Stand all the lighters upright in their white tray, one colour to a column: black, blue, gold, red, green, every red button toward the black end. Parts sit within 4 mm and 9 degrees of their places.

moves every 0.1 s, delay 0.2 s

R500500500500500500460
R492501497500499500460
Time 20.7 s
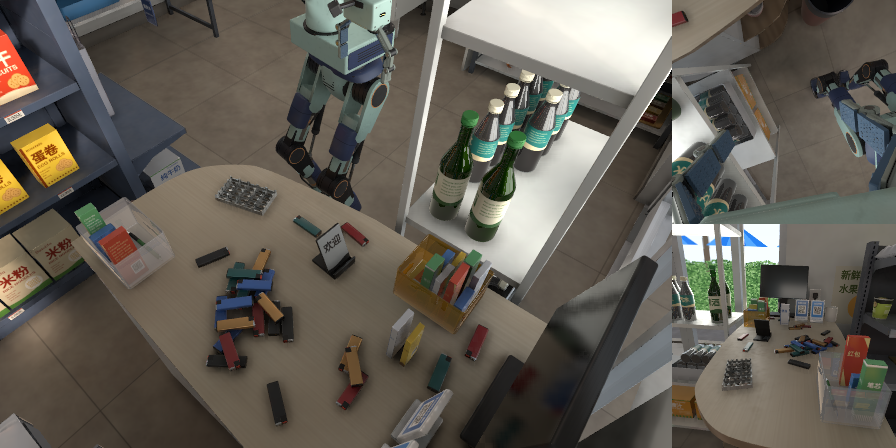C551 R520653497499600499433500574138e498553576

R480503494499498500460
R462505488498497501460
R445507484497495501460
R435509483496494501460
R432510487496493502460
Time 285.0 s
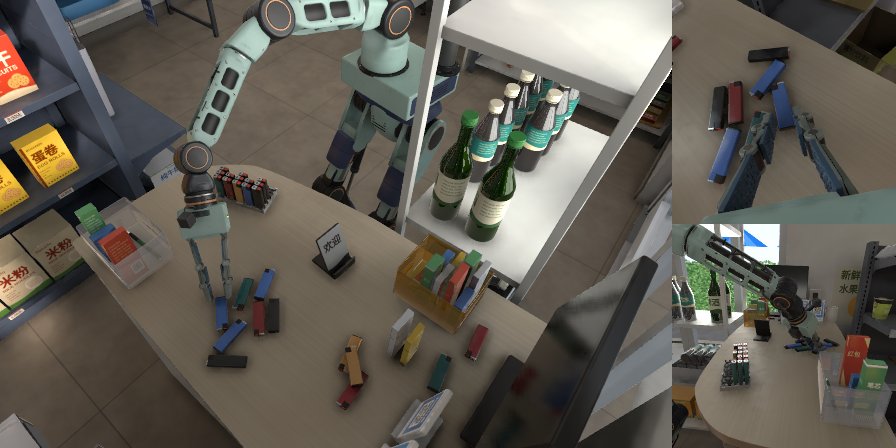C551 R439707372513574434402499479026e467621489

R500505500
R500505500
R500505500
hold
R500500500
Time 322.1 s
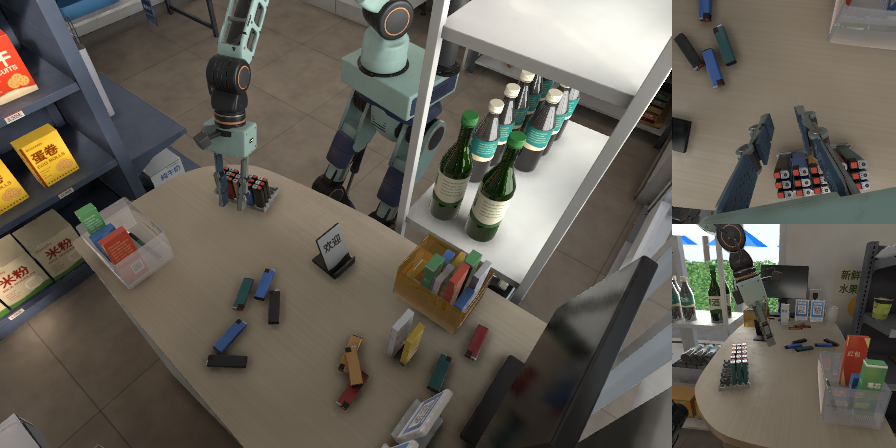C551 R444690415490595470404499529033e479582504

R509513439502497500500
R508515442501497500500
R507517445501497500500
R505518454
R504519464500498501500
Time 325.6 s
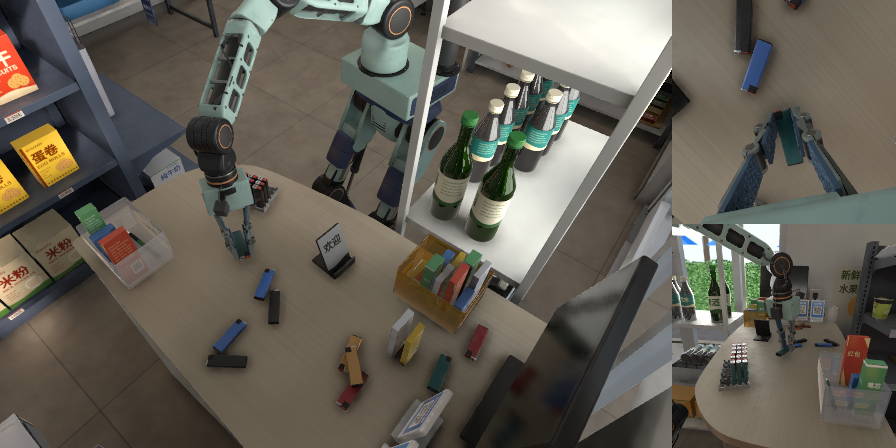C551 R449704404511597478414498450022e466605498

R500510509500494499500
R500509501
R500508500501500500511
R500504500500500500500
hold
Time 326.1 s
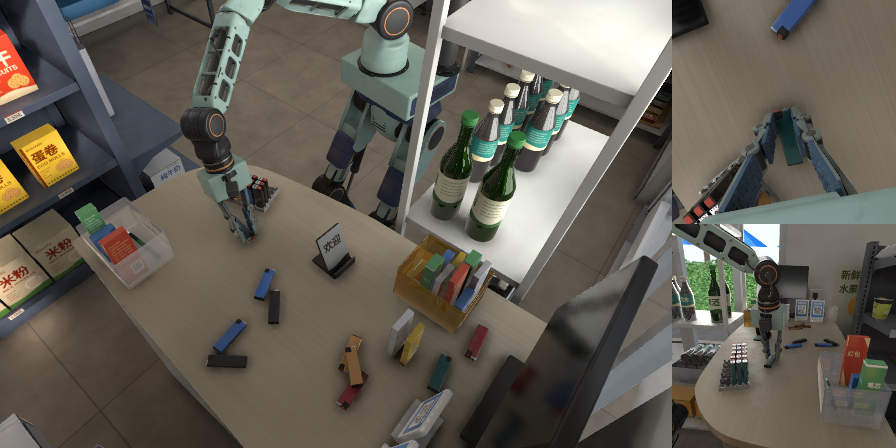C551 R448710414517597481426499432022e463608503

hold
hold
hold
R500493500
R500486500502500502500
R502485499512500511500
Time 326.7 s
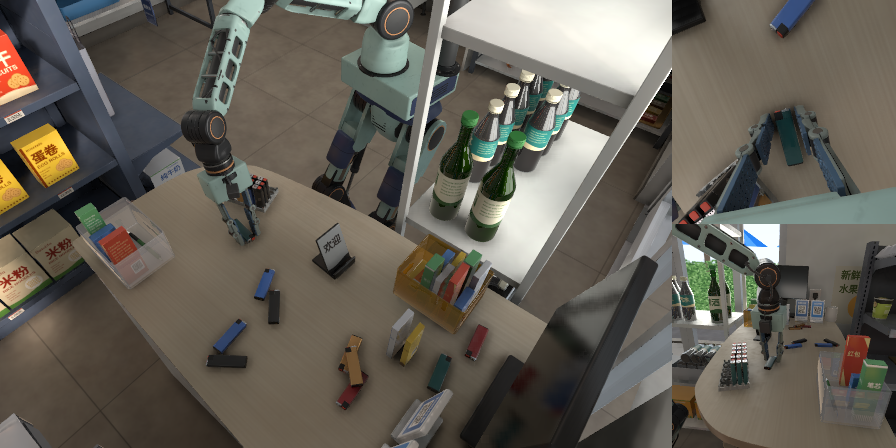C551 R448710414517597481426499432034e463607503

R504487497522500520500e538487451
R505491494527500525500
R502495495528500527500
R502500496527500526500
R503504496524500523500
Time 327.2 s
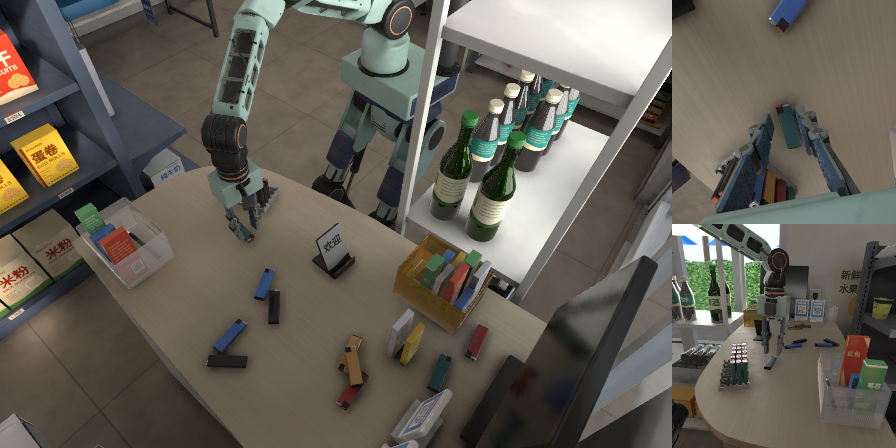C551 R450703413488598513426500432034e482605479

R502507498515500515500
R501508499
hold
R500502500
R501501500
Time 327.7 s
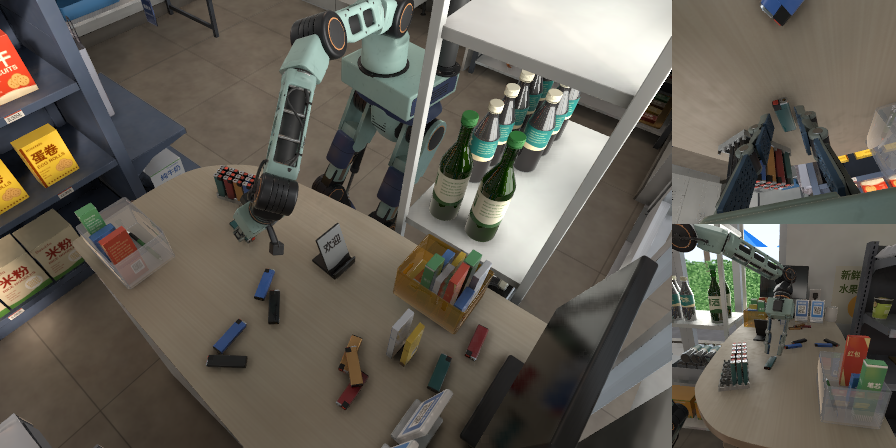C551 R450705412464585539426499433034e495618465

hold
R500501500
R500505500
R500509500
R500510500
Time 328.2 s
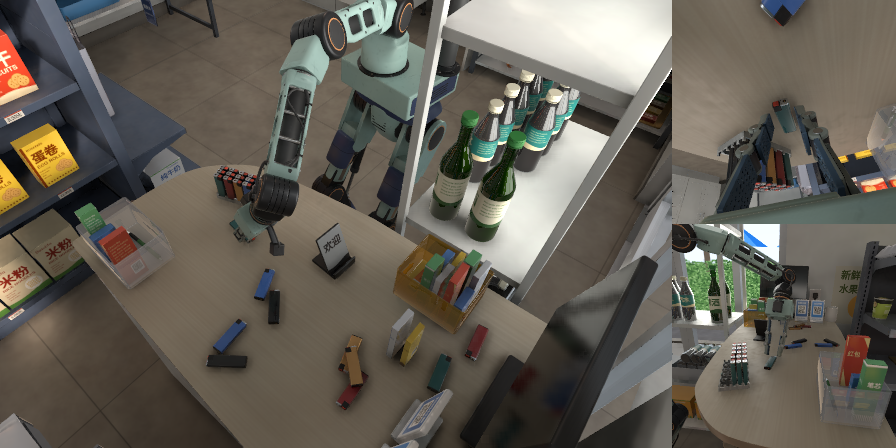C551 R451706411464585539426499433034e495618465

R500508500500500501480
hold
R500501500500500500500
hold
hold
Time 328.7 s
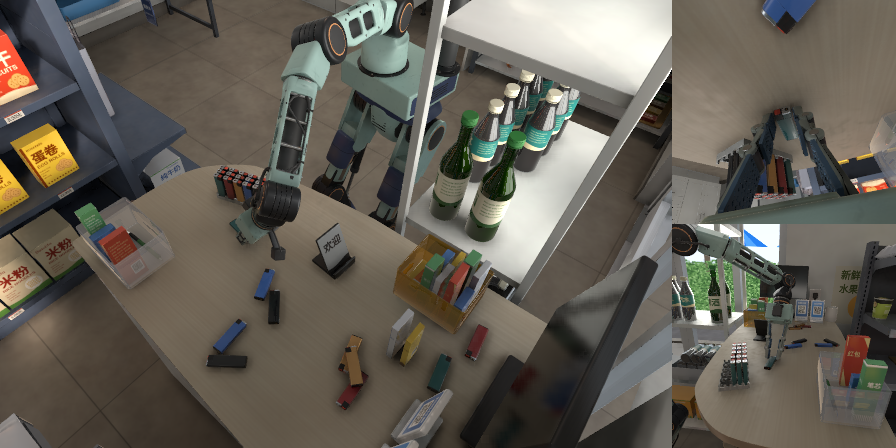C551 R451710411463584539426499433023e495620464

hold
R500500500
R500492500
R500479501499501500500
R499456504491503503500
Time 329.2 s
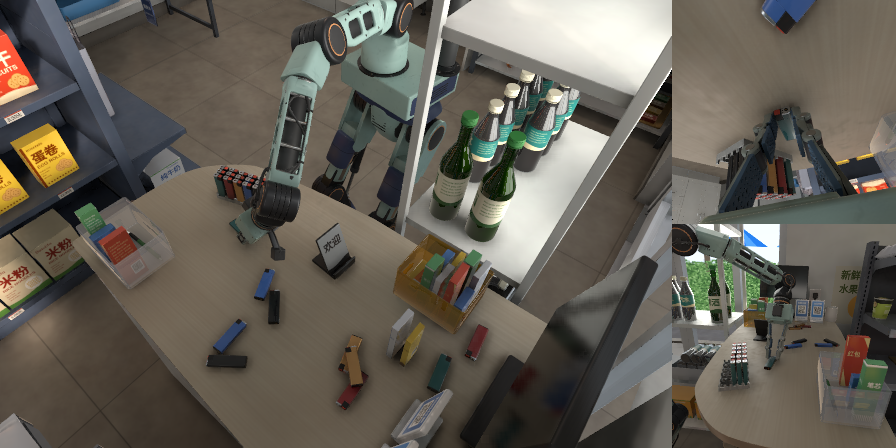C551 R451708412463584539426499433022e495619464

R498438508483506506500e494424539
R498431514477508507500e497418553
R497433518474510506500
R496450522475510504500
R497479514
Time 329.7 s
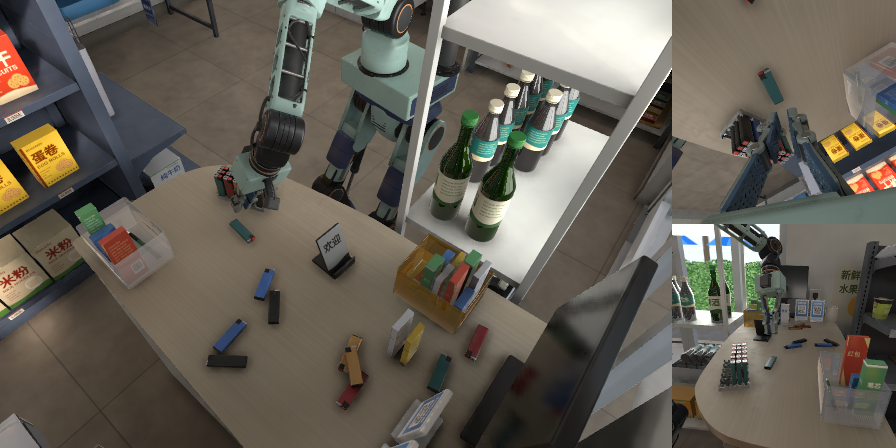C551 R450677417457589514421470447014e495582487

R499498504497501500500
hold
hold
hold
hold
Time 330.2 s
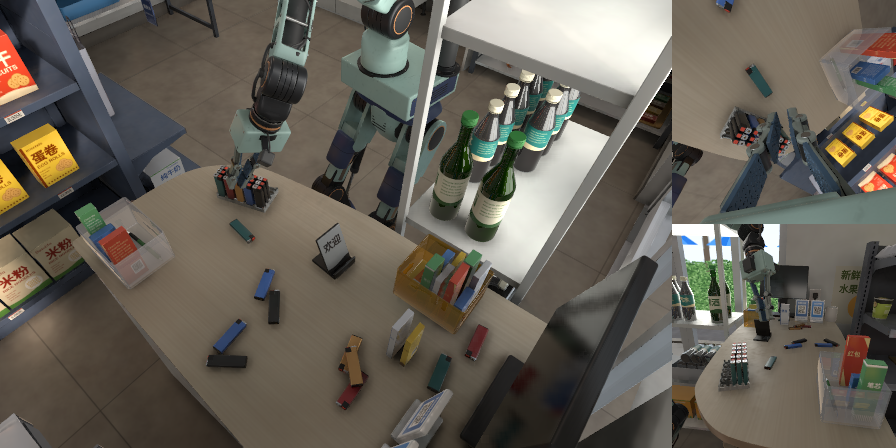C551 R449672421455589505419462455014e497574495

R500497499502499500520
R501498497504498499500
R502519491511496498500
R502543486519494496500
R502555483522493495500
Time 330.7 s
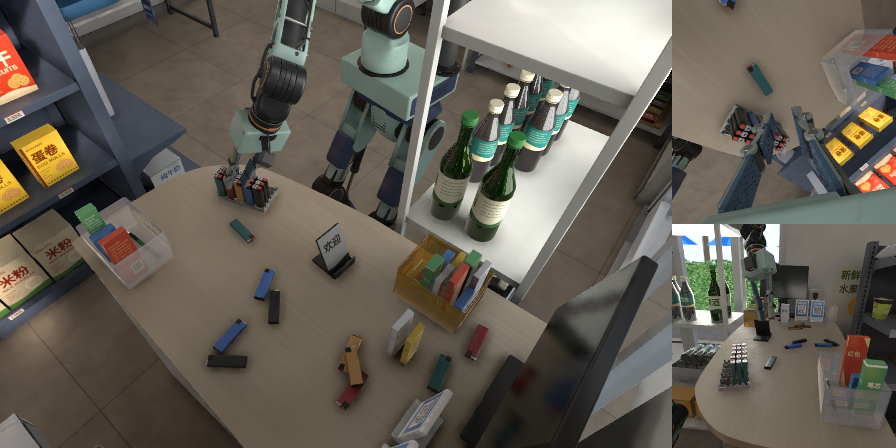C551 R450674419457590510420467449034e496578491

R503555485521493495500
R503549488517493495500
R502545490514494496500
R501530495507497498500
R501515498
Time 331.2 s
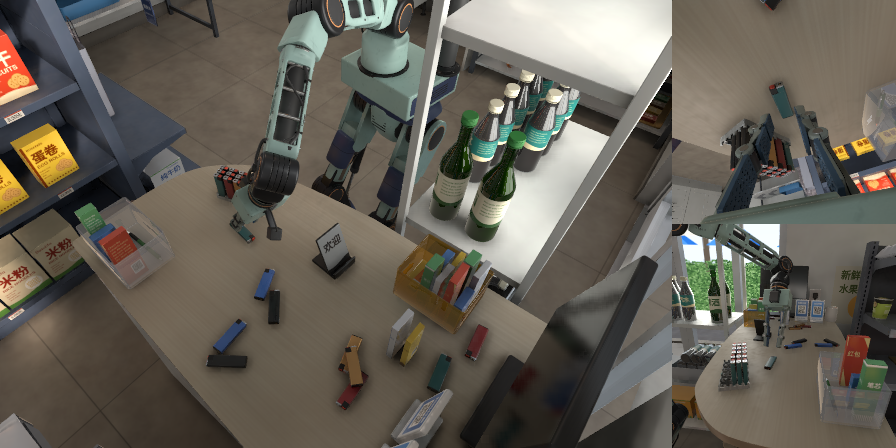C551 R451702412464585538425498433034e495614466

R499503500
hold
R500500499500500500500
hold
R500500500
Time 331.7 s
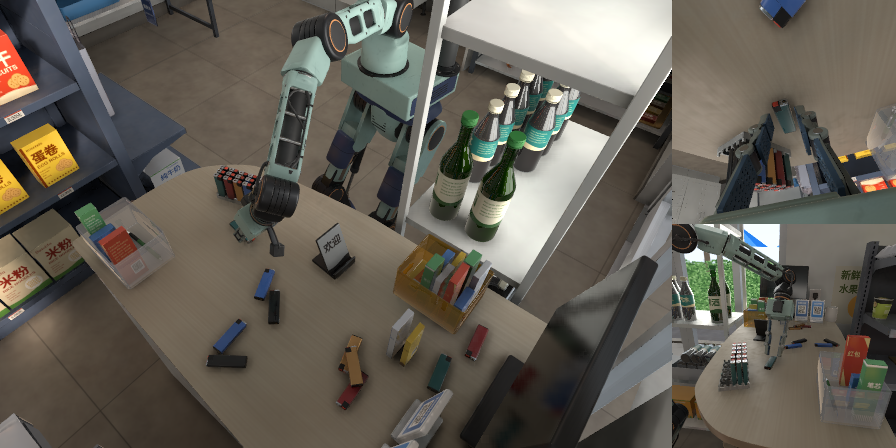C551 R451706411464585539426499433034e495618464

R500501500
R500505500
R500509501
R500510501
R500507500500500500480
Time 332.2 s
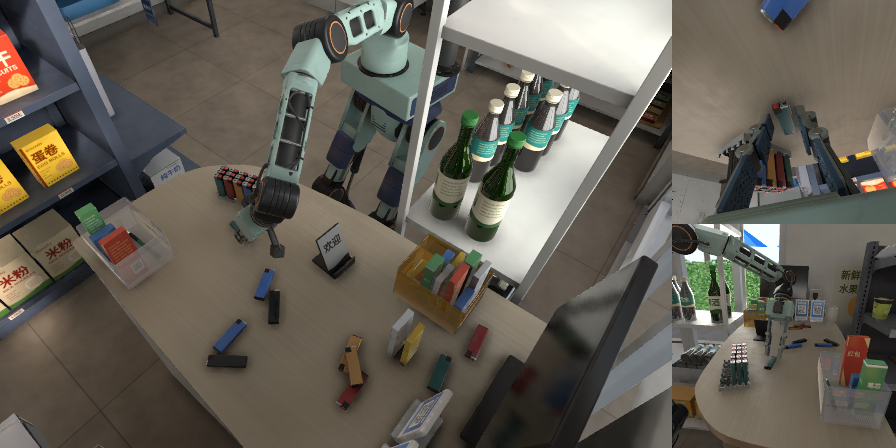C551 R451708411464585539426499433034e495619464

R500504499
hold
hold
hold
hold
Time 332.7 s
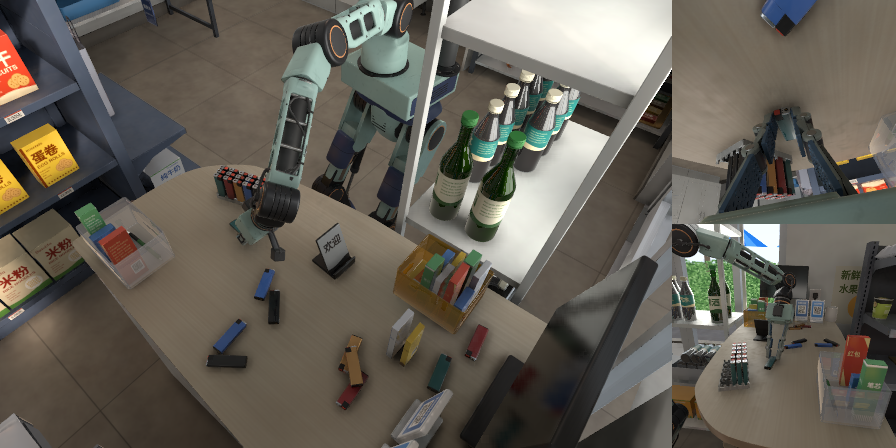C551 R451710411464585539426499433023e496621464

R500500500
R500492500
R500479501498500500500
R499457504491503503500e492452522
R499439508483506506500e492427538
R498431514478508507500
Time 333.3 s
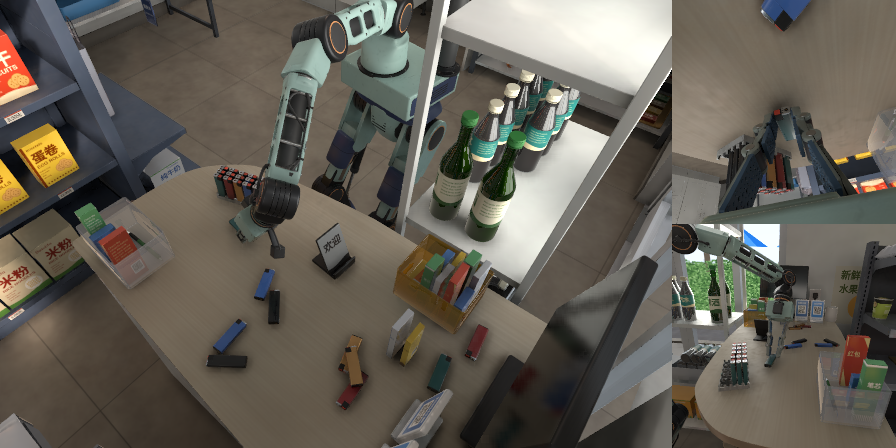C551 R451703411463585537426497433022e494610468

R497433518475510506500
R493444527470512504500
R491459536467512503500
R489474542467512501500
R489485544468511499500
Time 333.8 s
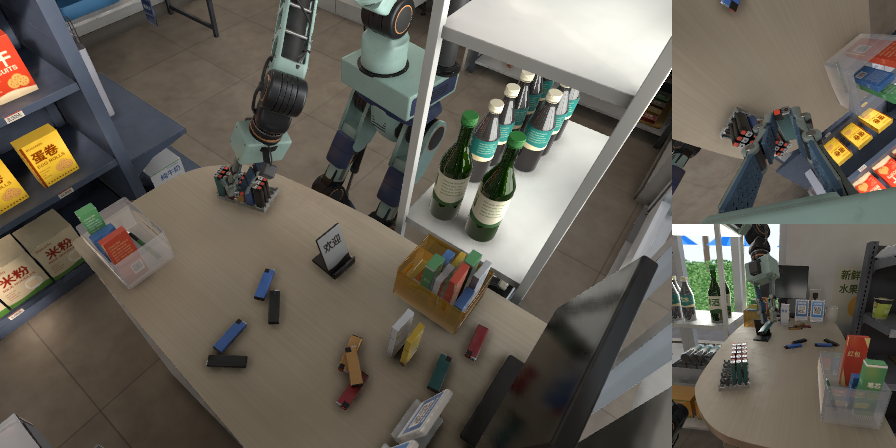C551 R448670422455589500419459459022e500567503

R489495543471510497500
R489501541472509496500
R492504532477506495500
R496505523483504495500
R495505518487504496500e509498498
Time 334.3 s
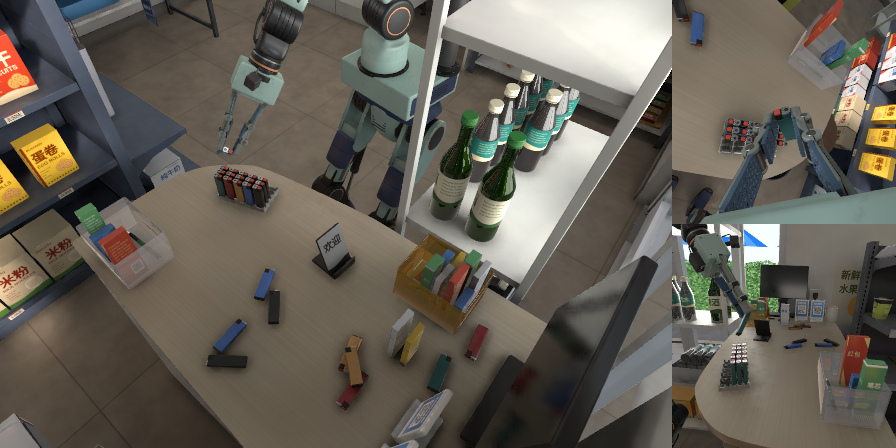C551 R443665446453578459414449503022e517553527

R494509520484504495500e500500496
R492514526478505493500
R490522528474505490500
R492530523473504488500
R494538517473503488500
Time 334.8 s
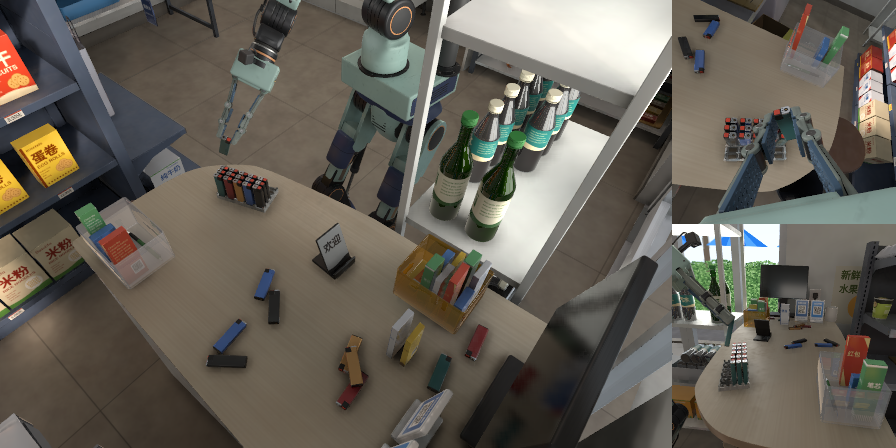C551 R440671459457564437410465526022e511555526

R494545511474501488500
R495542505479500489500
R497527500489500494500
R499511497
R500503497
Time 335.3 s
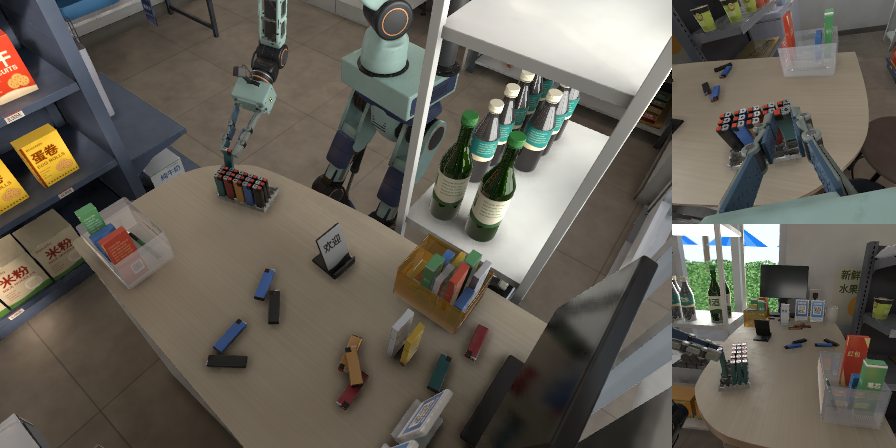C551 R437692465466539415407499537022e473579524

R500501498
hold
hold
hold
R500501501
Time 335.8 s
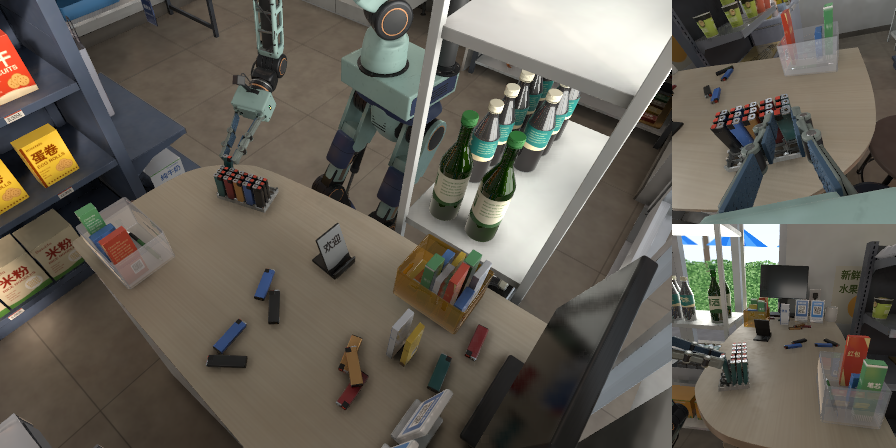C551 R436693464466539414407499537022e473580523

R501502502500500499500
R501503502
R500504501501500499500
R499504499504500499500
R499504497506500498500
R499504496506500498500
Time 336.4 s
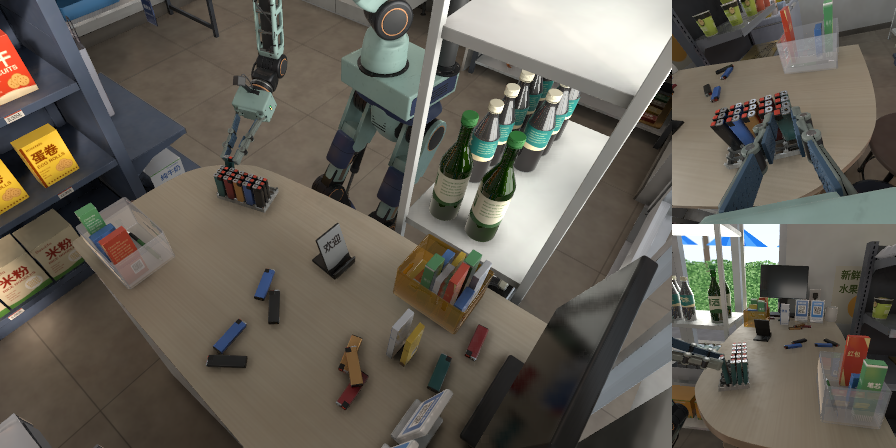C551 R436695465467541415407500537022e473580523

R499504496506500498500
R498503496506500498500
R498501496505500498500
R499500496504500499500
R499500497
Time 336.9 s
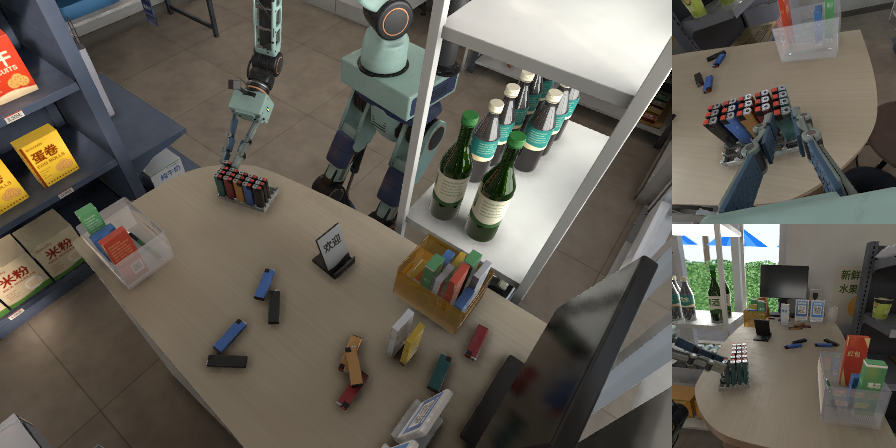C551 R436697463468551420407500537022e478576521

hold
hold
hold
R500500500500501499510
R500500500500501499506
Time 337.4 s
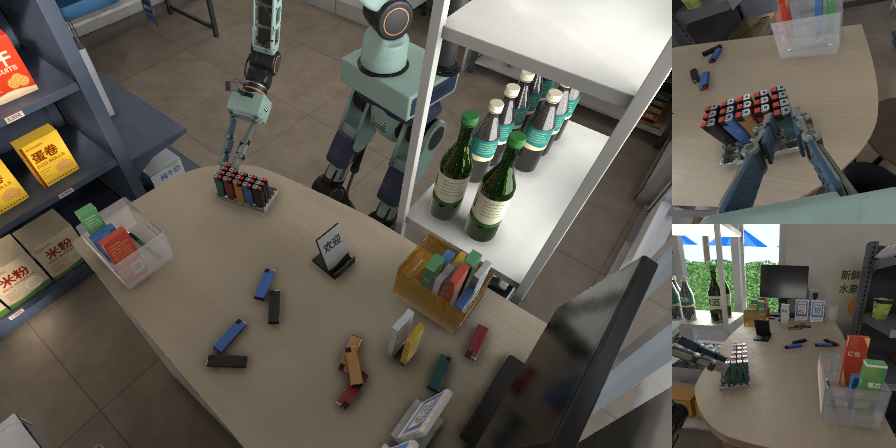C551 R435697462469553422407499537022e479575520

R500500500500500500500
hold
R501497503
R504491509
R506483511498502495505
R508477507495507485500
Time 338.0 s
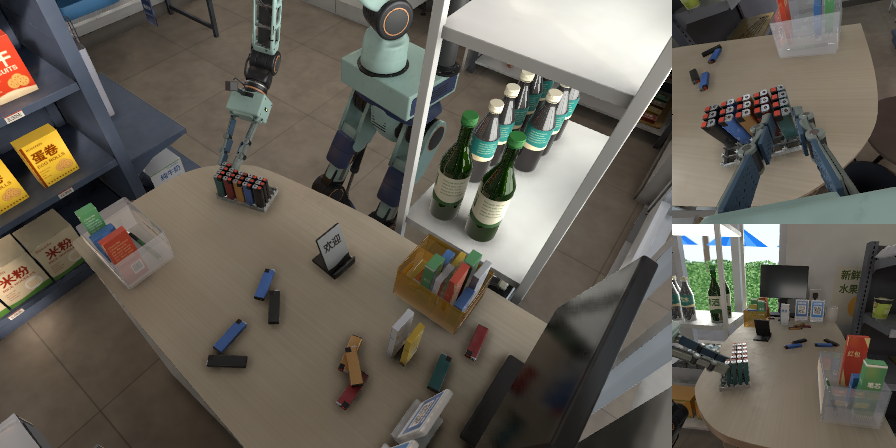C551 R436696463469554422407500537029e481573521

R508477497493512477500
R508480487491515472500
R509485475491516468500
R511489464491517467500
R515491451491518466500
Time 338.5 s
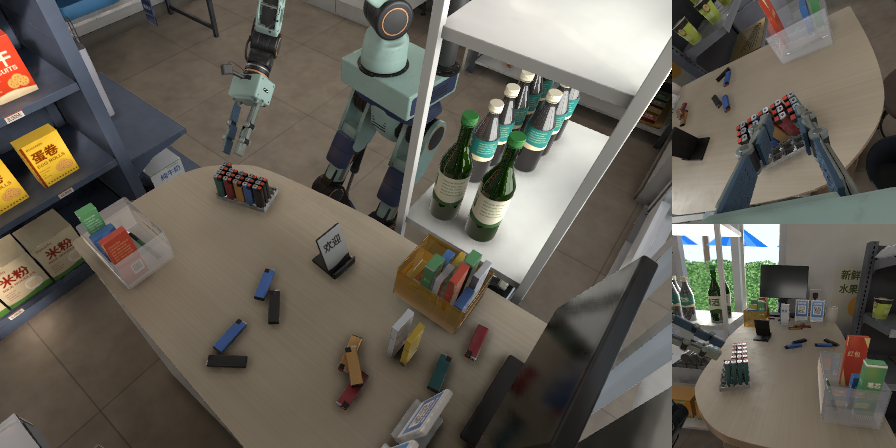C551 R440685462473555421423537552034e490565527

R519494443492518465500
R521497439493518465500
R522498436493518466500
R521498435494517468500e494511478
R521500435495516469500
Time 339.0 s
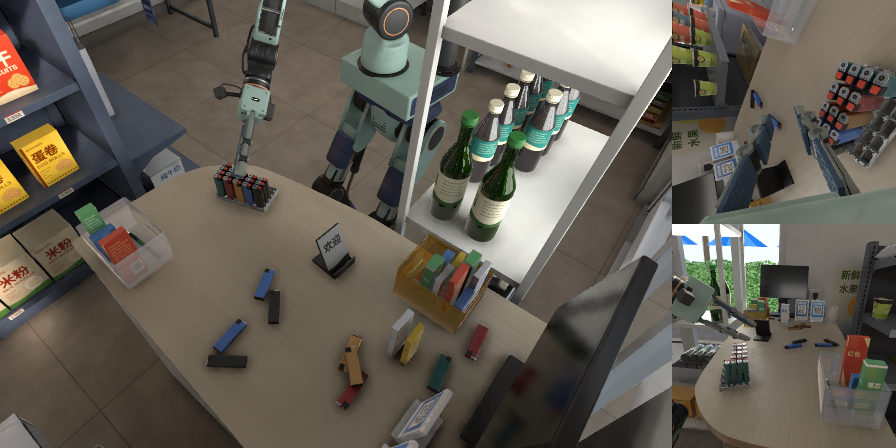C551 R449681432483557419482579559034e490567519

R521502436496516469500
R521504436496517468500
R521507436497519466500
R521512437498520464500
R518520445498521463500
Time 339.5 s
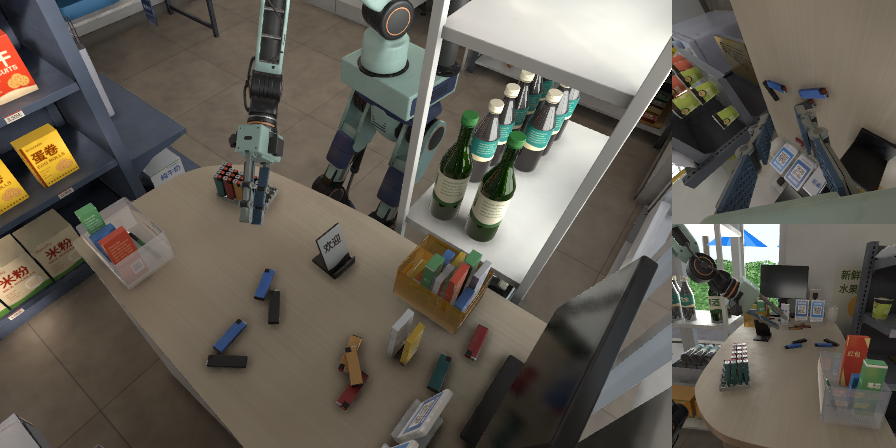C551 R460682396491557418548574547034e482578507

R514529455498521461500
R511538465499521461500
R506546475500521463500
R504541484500516472500
R501527494500508486500
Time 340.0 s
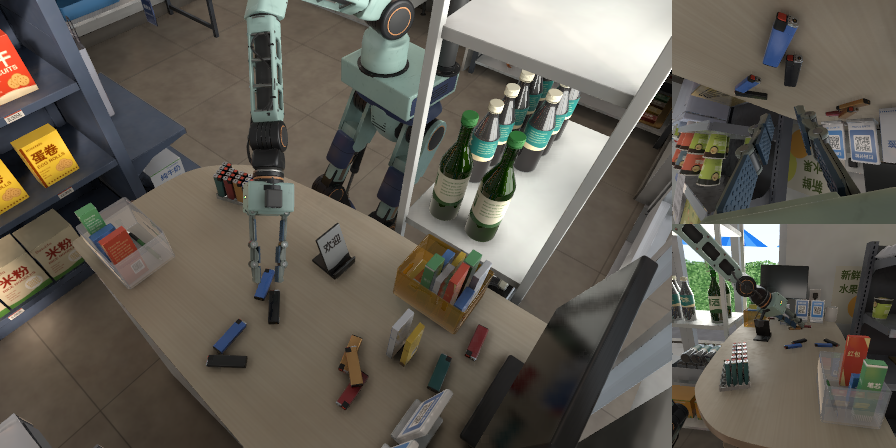C551 R468697370501558419597520516034e468605495

R500512500
R500505501
hold
hold
hold
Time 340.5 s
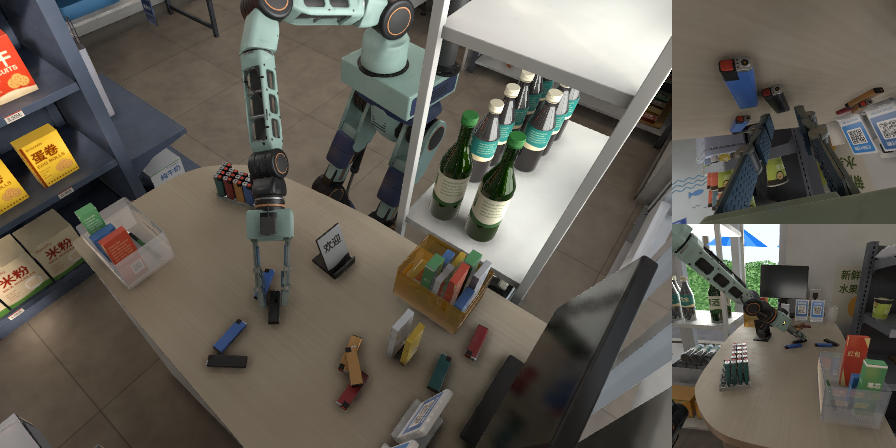C551 R469707367504557418600501505034e466614494

R500506500
R499510500
R499510500
R499507500500500500480
R500504500
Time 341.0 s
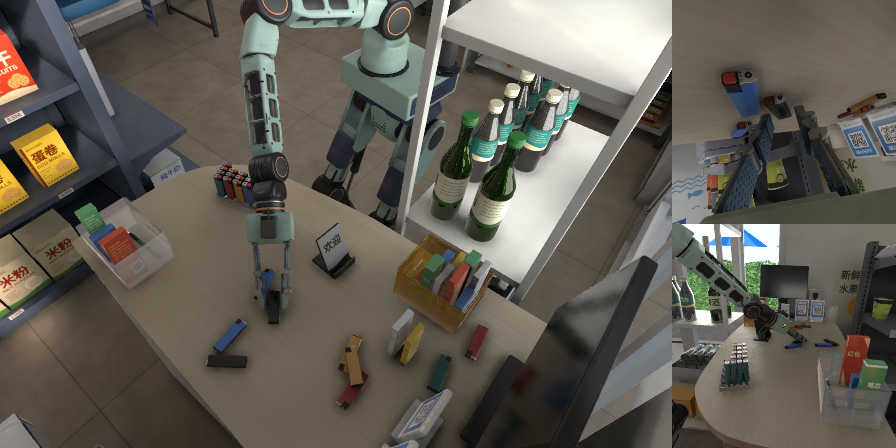C551 R469710367504557418600501505034e465616493

hold
hold
hold
hold
R500500500
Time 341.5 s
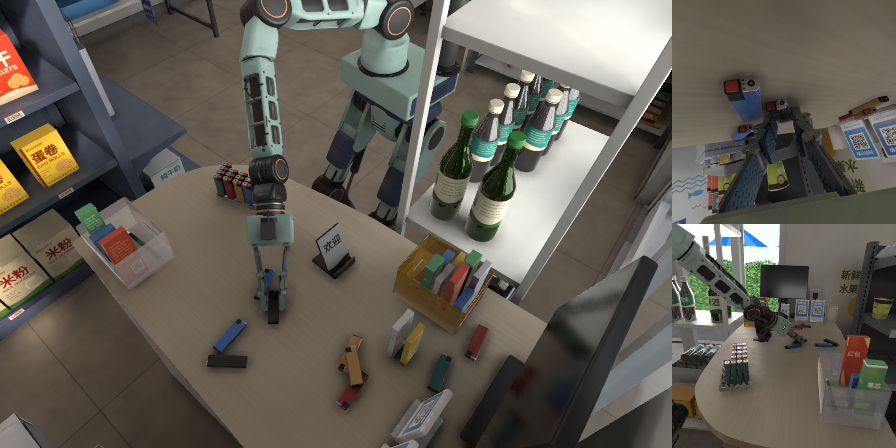C551 R469711367504557418600501505022e465617493

R500493500
R500484502502499501500
R496476513509498508500
R491471525518497515500
R487472533525497519500
R484477539530495521500e571441480
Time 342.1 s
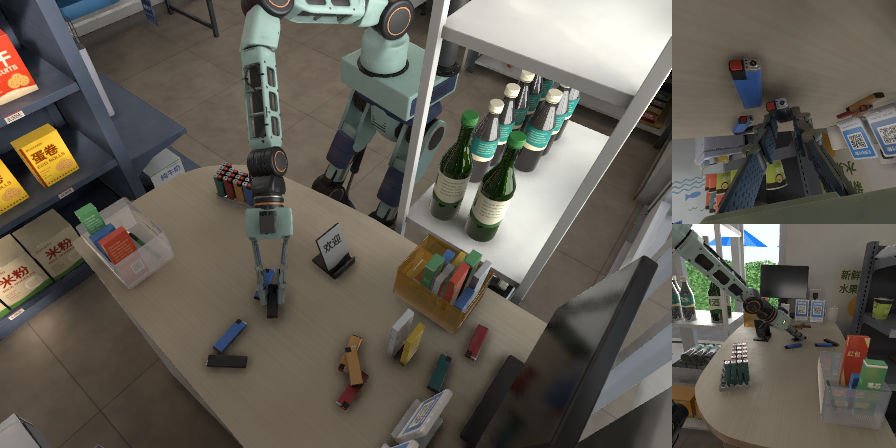C551 R468703371501565424599508508022e474599492

R482484542534493521500e563463479
R482489542536492519500
R480495542537491517500
R481498542537490515500
R481502542538490512500
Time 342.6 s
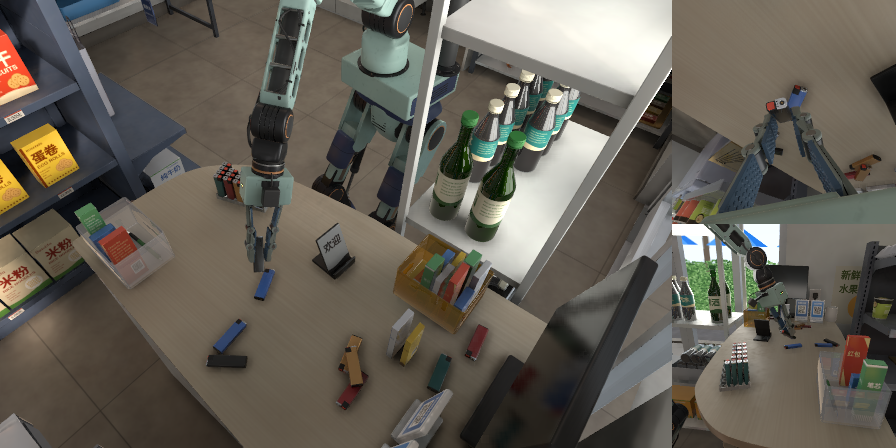C551 R459694393479593471589530533022e501583482

R482506542539490510500
R483513540538491507500
R484520536534493504500
R489521525524495502500
R495516511511497501500
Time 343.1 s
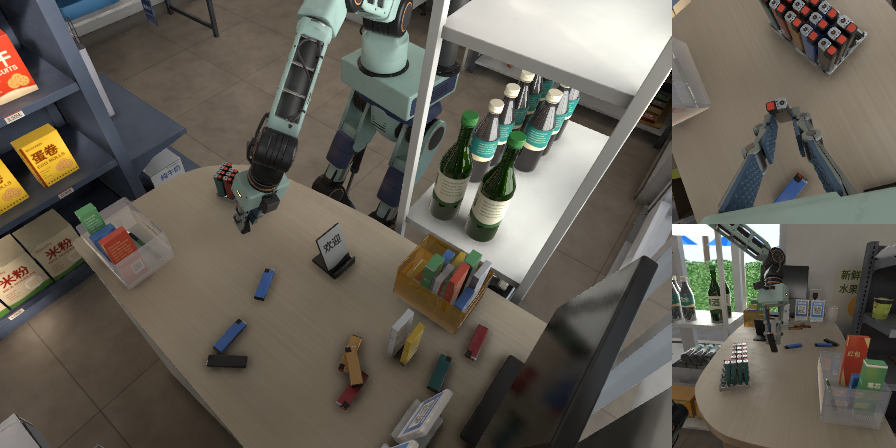C551 R450697416463588531577510563022e505602466

R499510503
R500508500500500500517
R500506500
R500503500
hold
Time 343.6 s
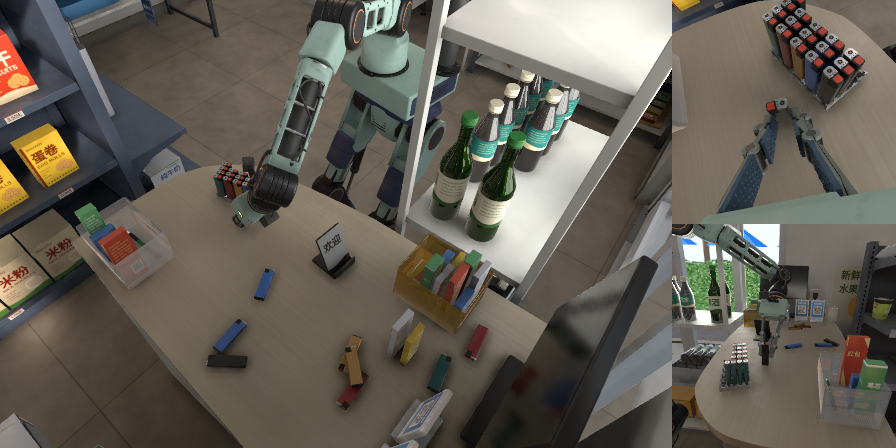C551 R448704420461582543574500567027e504609463

hold
hold
R500495500496500497500
R499490501492500493500
R498483502487500488500
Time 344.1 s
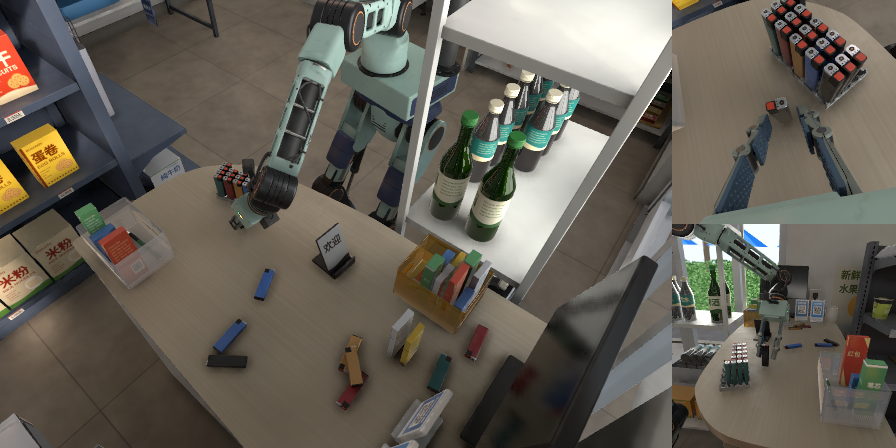C551 R448704420463583541574500567040e504607464

R499480501484500485500e475463535
R499482501487500488500
R499489500491500492474
R501495499
hold
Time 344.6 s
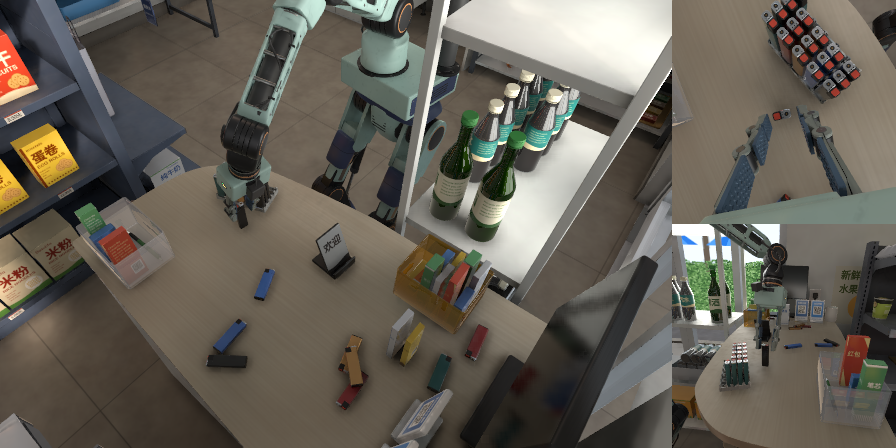C551 R447696421481596520574501567037e495592478

R500500500500500499500
hold
hold
hold
hold
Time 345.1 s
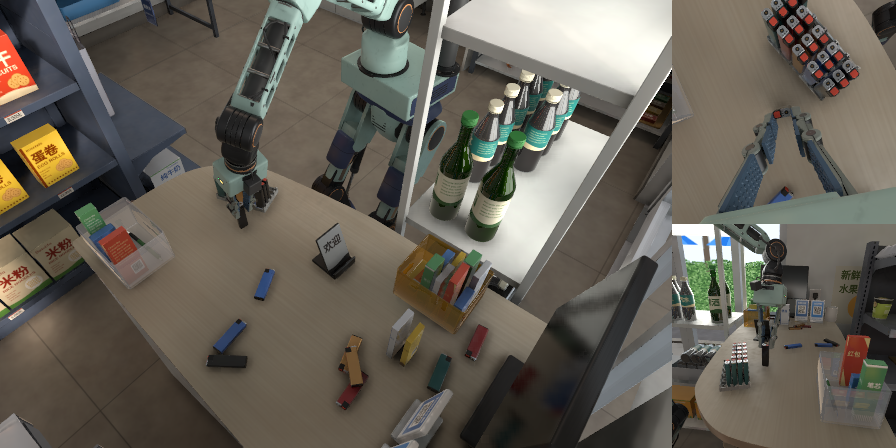C551 R447695421482597519574501567022e494591479

R500491500
R501478501499496499500
R503456504498484498500
R505441509496471496500
R510442516495462496500
R515455523495457497500
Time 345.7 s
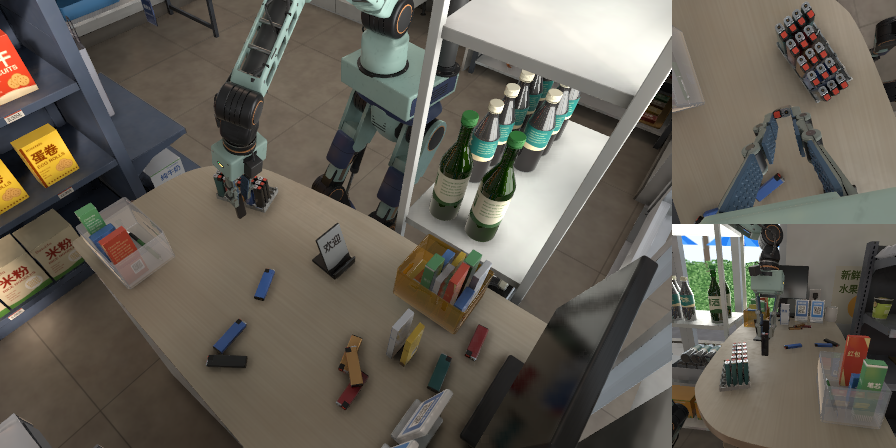C551 R449678423481598511556502583022e497579489

R520471528496456499500e515461557
R524484532496456501500
R524495533496459503500
R523501532496461504500
R521508529496464505500
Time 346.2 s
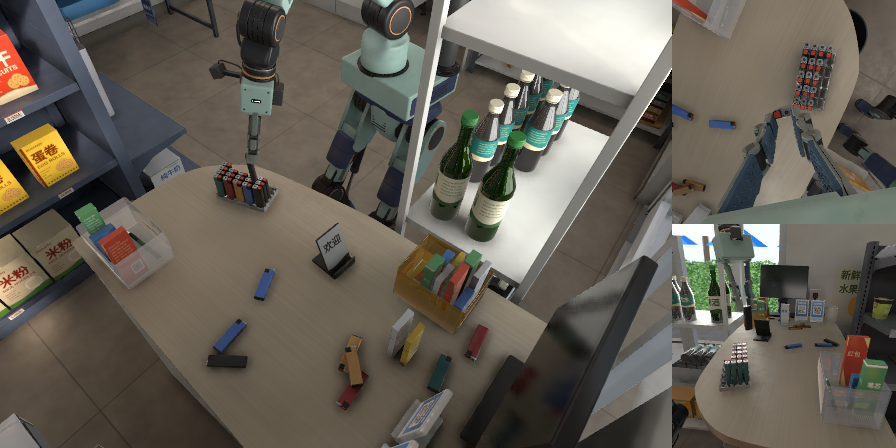C551 R460664438480597486478509597022e508558518

R518513525496466506500
R514521520496467508500
R511531517496468509500
R507545512496467511500
R504553507496469512500
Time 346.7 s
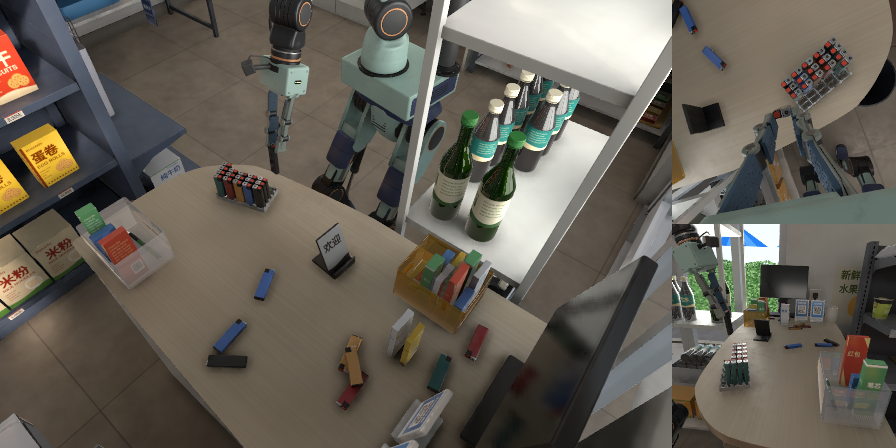C551 R469674451482593467423507563022e517553531

R502539500497481507500
R501518496499493503500
R500505497
hold
hold
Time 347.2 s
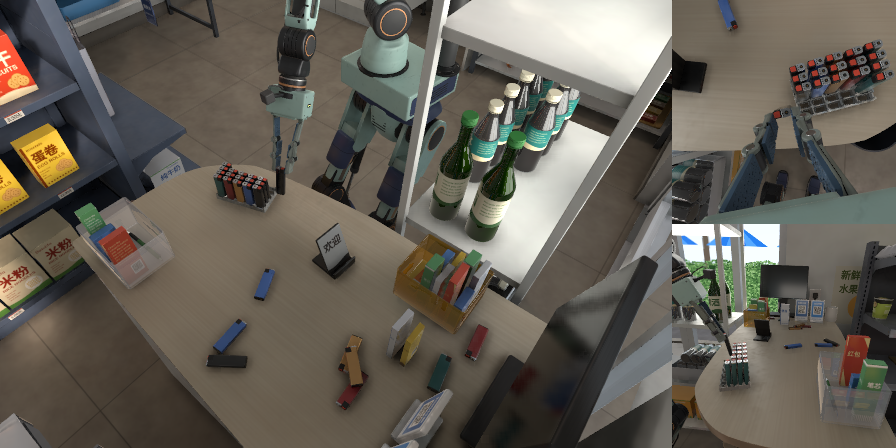C551 R470691452483589458407499537022e504558527

hold
R483501506500500499500
R469502511
R476502509
R492501503
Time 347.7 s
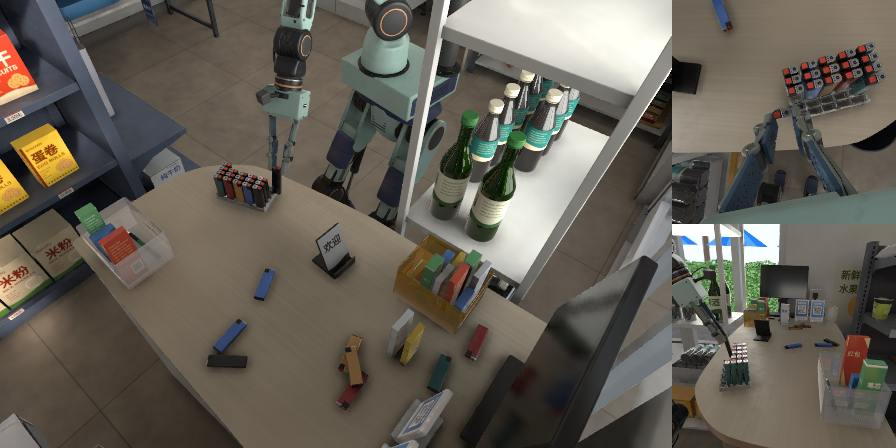C551 R463691454483589458407500537022e499559531

hold
hold
hold
R500501500500499500500
R500502500
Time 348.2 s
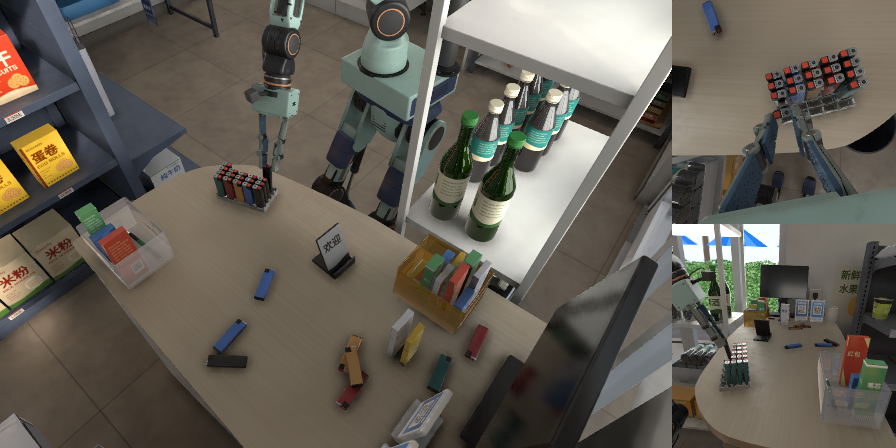C551 R461691455483589458407500537022e498560532

R500504501
R501504501
R500503500503500499500
R499503498505500498500
R498503496506500497500
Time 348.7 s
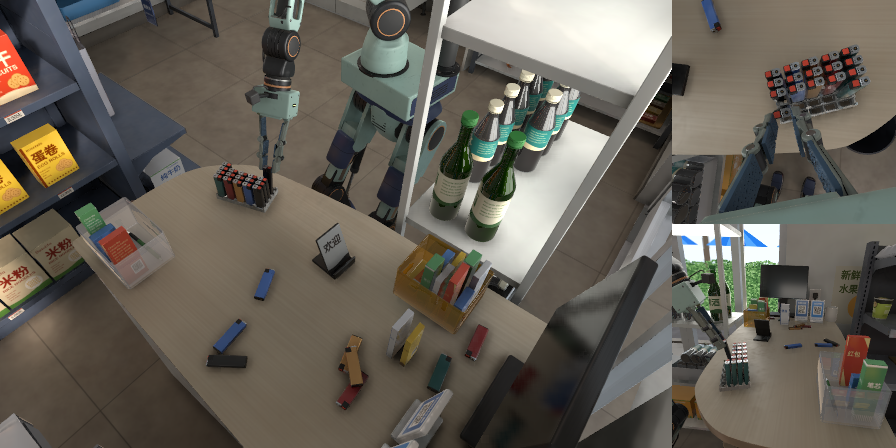C551 R461693455484590459407500536022e496561531

R498503496507501497500
R499503496507501498500
R499503495506500498500
R498502496505500498500
R498501496504500499500
